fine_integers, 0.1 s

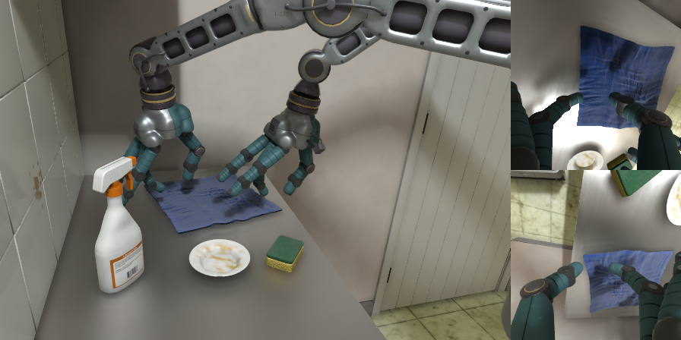R 665 409 88, 12 15 -98, 0 99 15, 58, tips 0 -45 232, 37 164 206, 0 42 234, -37 164 207. L 816 664 97, 14 -16 -98, 10 -98 18, 58, tips 0 45 232, 37 -164 207, 0 -42 234, -37 -164 207. Camera -133 973 553, 78 -48 -39, -50 -86 5
66483,40929,8825,69,30146,2296,5814,0,-4479,23211,3685,16433,20639,0,4165,23432,-3685,16389,20686,81623,66395,9696,29568,1642,2008,5779,0,4457,23174,3685,-16414,20679,0,-4152,23432,-3685,-16413,20680

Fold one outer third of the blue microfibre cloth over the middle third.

66721,41255,8508,1598,30089,1388,5830,0,-4441,23237,3685,16387,20622,0,4201,23441,-3685,16386,20690,78787,66170,9429,29599,3458,582,5784,0,4494,23146,3685,-16412,20690,0,-4126,23440,-3685,-16412,20691
